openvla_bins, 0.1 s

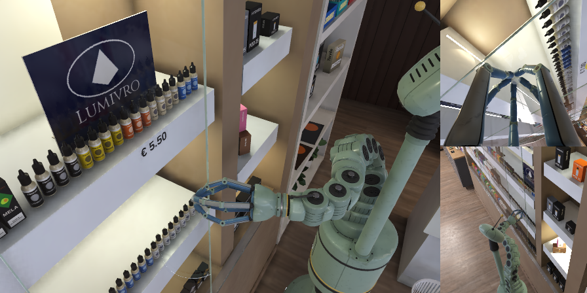R -54 135 828, -99 -6 14, -14 60 -79, 16, tips 0 -9 189, 12 -4 190, 11 15 192, -9 13 192, -10 -3 190. Camera 2046, 0 -78 -63

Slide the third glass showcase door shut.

135 122 137 128 129 127 97 128 128 128 128 128 128 128 128 128 128 127 126 128 128 128
